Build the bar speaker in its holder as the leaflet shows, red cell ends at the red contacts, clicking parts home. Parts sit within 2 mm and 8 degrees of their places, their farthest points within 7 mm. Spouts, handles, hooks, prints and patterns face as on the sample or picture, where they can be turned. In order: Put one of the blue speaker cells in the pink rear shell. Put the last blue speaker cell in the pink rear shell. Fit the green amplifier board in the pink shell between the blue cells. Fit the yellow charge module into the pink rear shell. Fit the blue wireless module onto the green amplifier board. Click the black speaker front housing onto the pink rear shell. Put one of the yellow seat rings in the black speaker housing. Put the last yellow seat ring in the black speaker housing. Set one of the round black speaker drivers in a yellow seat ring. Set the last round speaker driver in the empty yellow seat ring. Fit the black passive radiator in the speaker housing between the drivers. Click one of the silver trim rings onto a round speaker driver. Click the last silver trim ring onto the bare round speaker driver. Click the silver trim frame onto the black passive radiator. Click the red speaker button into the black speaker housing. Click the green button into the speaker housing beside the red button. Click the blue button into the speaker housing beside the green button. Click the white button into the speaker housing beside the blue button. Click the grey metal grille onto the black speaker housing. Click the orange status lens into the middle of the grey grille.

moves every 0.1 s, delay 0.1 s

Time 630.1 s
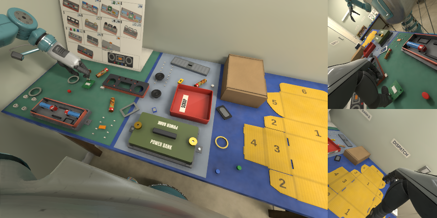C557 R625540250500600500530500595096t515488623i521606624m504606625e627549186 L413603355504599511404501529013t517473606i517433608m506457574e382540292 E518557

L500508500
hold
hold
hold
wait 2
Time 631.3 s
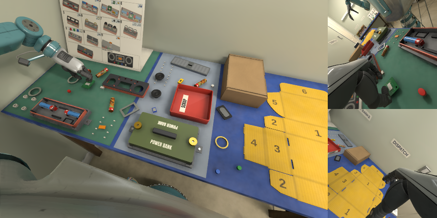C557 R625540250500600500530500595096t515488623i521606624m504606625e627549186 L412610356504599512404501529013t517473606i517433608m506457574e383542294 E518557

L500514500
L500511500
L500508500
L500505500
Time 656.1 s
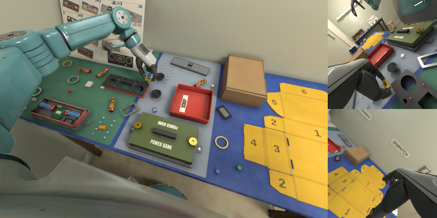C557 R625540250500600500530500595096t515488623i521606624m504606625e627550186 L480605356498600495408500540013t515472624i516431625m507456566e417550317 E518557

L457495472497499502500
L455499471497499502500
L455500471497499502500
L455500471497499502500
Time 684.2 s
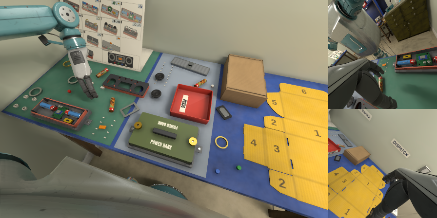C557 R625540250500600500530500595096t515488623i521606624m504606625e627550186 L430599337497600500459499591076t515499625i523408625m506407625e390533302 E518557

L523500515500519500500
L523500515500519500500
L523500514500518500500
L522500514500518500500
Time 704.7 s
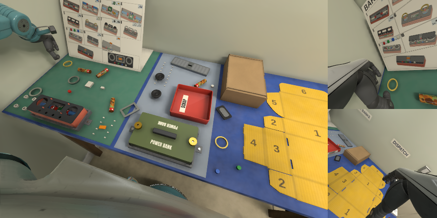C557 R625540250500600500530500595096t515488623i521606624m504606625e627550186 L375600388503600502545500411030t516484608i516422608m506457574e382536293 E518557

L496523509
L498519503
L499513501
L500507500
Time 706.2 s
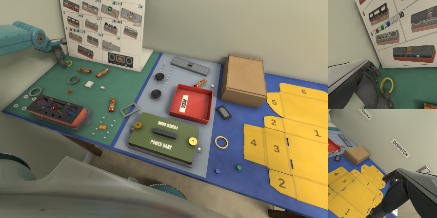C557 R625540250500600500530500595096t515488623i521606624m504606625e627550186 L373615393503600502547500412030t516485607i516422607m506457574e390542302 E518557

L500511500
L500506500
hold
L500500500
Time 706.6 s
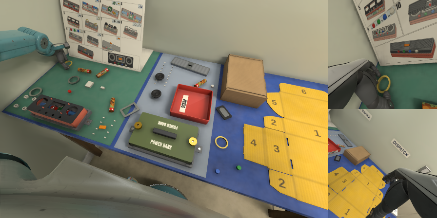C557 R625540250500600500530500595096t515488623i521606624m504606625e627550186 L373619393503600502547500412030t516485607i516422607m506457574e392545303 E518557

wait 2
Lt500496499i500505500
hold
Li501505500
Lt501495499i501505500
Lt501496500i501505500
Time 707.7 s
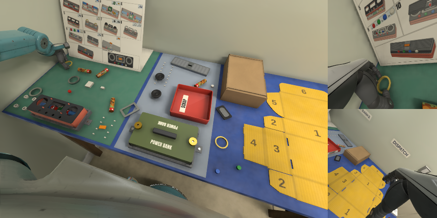C557 R625540250500600500530500595096t515488623i521606624m504606625e627550186 L373618393503600502547500412024t516481607i517427607m506457574e392545303 E518557

Li501507498m500500497
Lt500493498i501508498m500500497
Lm500500497
Lm500500497
hold
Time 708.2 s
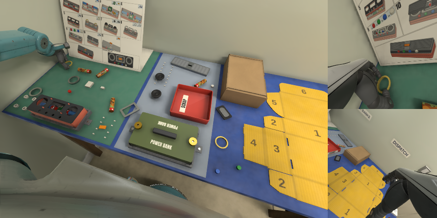C557 R625540250500600500530500595096t515488623i521606624m504606625e627550186 L373618393503600502547500412023t516481607i517427608m506457569e392545303 E518557

Lm500500497
hold
L500499500m500500497
L500497500
L500495500m500499498
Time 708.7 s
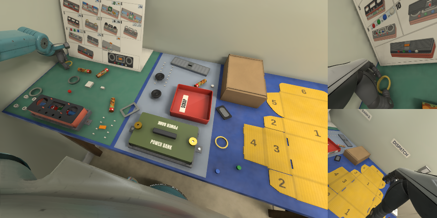C557 R625540250500600500530500595096t515488623i521606624m504606625e627550186 L373618393503600502547500412023t516480607i517427608m506457566e392545303 E518557

L500494499
L500494498
L501493497m500499499
L502493497
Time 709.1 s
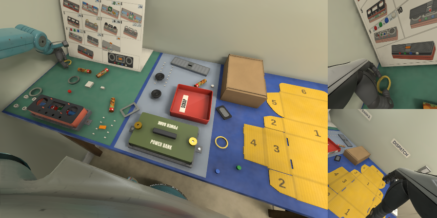C557 R625540250500600500530500595096t515488623i521606624m504606625e627550186 L373616393503600502547500412024t516480607i517427608m506456564e391544302 E518557

L502494496
L501496497
L501498499
hold
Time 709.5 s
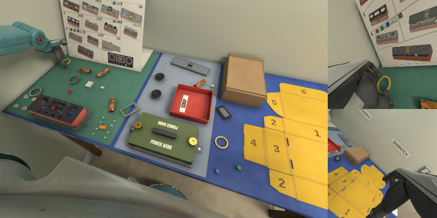C557 R625540250500600500530500595096t515488623i521606624m504606625e627550186 L374614391503600502547501412024t516480607i517427608m506455563e388542300 E518557

hold
L500488499e497491499
L500476496
L501469487500504500500
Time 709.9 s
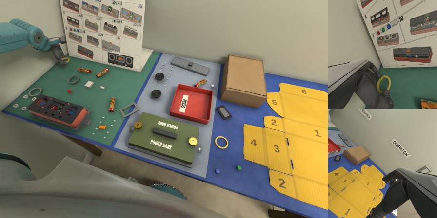C557 R625540250500600500530500595096t515488623i521606624m504606625e627550186 L374610391503600502547500412024t516480607i517427608m506455563e388540300 E518557

L503470475500508500500
L504478461500513500500
L505489451500517499500
L506497445500519499500
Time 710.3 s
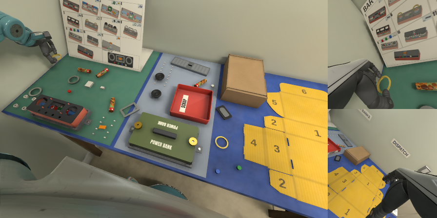C557 R625540250500600500530500595096t515488623i521606624m504606625e627550186 L375599379503600502535501406024t516480607i517427608m506455563e378536287 E518557

L506499443500520499500
L506500442499520499500
L507501442499520498500e490514442
L507501442499520498500e494514445
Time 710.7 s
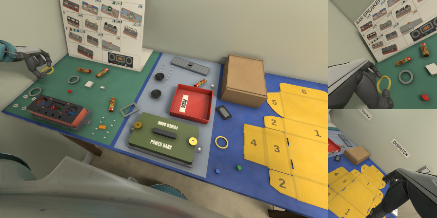C557 R625540250500600500530500595096t515488623i521606624m504606625e627550186 L378599355504600501507501400024t516480607i517427608m506455563e368541262 E518557

L506501444499519499500e498513448
L505502450499517499500
L505504457499515499500
L504506467499512499500
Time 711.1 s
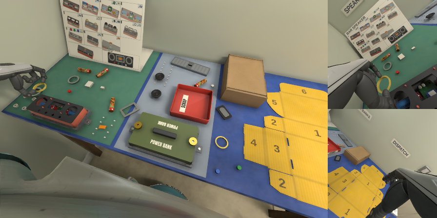C557 R625540250500600500530500595096t515488623i521606624m504606625e627550186 L381599333506600500482501402024t516480607i517427608m506455563e367546240 E518557

L502509476499509499500
L501511486
L500512494
L500508498
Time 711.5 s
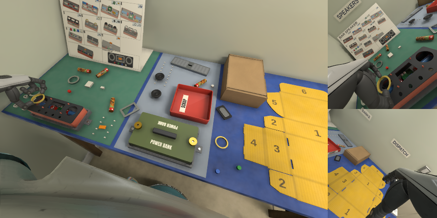C557 R625540250500600500530500595096t515488623i521606624m504606625e627550186 L382603324506600499471501404024t516480607i517427608m506455563e369547231 E518557

L500503500500500500500
hold
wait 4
L500502500
L500504501e500505500
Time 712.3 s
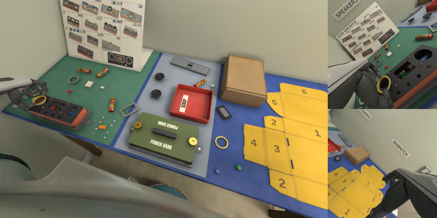C557 R625540250500600500530500595096t515488623i521606624m504606625e627550186 L382605324506600499471500404024t516480607i517427608m506455563e369547231 E518557

hold
hold
L500501500
hold
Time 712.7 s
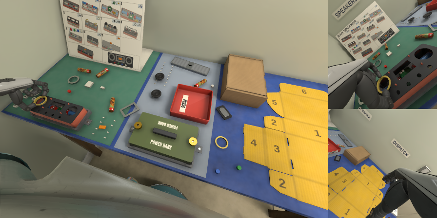C557 R625540250500600500530500595096t515488623i521606624m504606625e627550186 L382606324506600499471500404024t516480607i517427608m506455563e369549232 E518557

hold
L500502500
L500504500
L500504500
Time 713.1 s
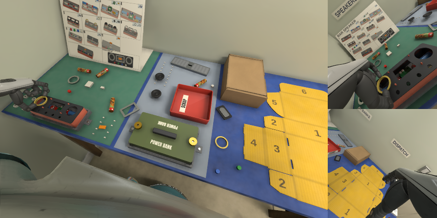C557 R625540250500600500530500595096t515488623i521606624m504606625e627550186 L382606324506600499471500404024t516480607i517427608m506455563e369549232 E518557

L500503500
L500502500
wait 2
L500501500t499495499i501506498
L500500500t500498500i501502500
Lt500501500i500499500
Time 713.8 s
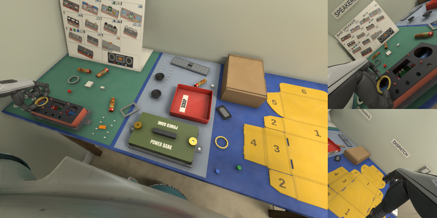C557 R625540250500600500530500595096t515488623i521606624m504606625e627550186 L382607324506600499471501404024t516480607i517427608m506455563e369549232 E518557

L500500500t499502500
Li499497500
L500499500t500503501
L500494500t500504502i500496500
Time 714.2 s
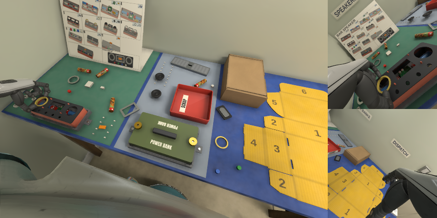C557 R625540250500600500530500595096t515488623i521606624m504606625e627550186 L382607324506600499471500404027t516482607i516425608m506455563e369549232 E518557

L500489500t500502501m500501503
L500486500i500498500m500501507
L500486500t500499499m500502508
L500492500m500501507
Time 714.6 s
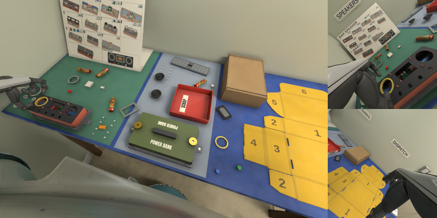C557 R625540250500600500530500595096t515488623i521606624m504606625e627550186 L382602324506600499472501404030t516485608i516422608m506456568e369548231 E518557

L500497500t500500499m500500505
hold
hold
hold
L507495498500502500500
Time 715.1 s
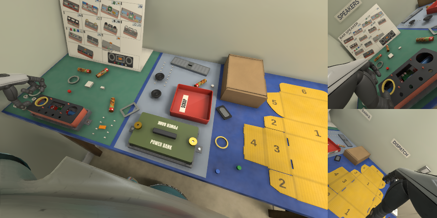C557 R625540250500600500530500595096t515488623i521606624m504606625e627550186 L382601324506600499471500404030t516484607i516422608m506456574e369547231 E518557

L517490496500505500500
L530490494500510500500e500501499
L541495492500515500500e500503503
L548498490501518500500
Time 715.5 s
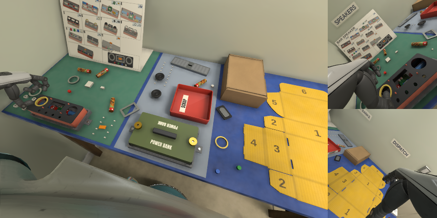C557 R625540250500600500530500595096t515488623i521606624m504606625e627550186 L389598323506600498464500407030t516484607i516422608m506456574e369547231 E518557

L552500489500519500500
L554500488500520499500
L554500488500520499500e497499518
L554500489500519499500e497500524
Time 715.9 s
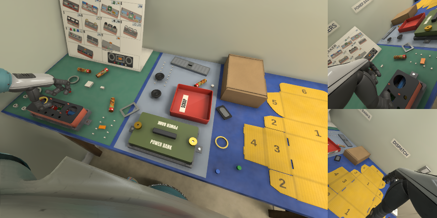C557 R625540250500600500530500595096t515488623i521606624m504606625e627550186 L410597318505600497440501420030t516484607i516422608m506456574e368546234 E518557

L554500489500519500500e496496529
L554500489501519500500e499494534
L554500488500519499500e500493540
L554499489500520499500e504492548
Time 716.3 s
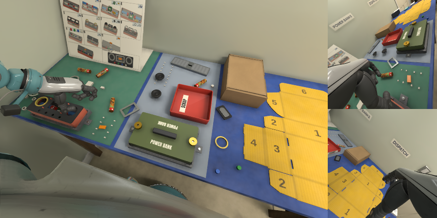C557 R625540250500600500530500595096t515488623i521606624m504606625e627550186 L433598314504600497420501439030t516484607i516422608m506456574e367544246 E518557

L554499489500520500500
L553500489501519500500
L554501488500519499500
L554500488500519499500
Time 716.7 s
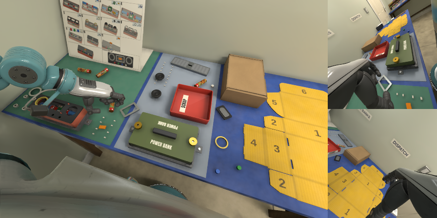C557 R625540250500600500530500595096t515488623i521606624m504606625e627550186 L456597309503600496407501464030t516484607i516422608m506456574e370540269 E518557

L554500489500519499500
L554500489500519499500e544485560
L554499488501519500500
L554499488501520500500
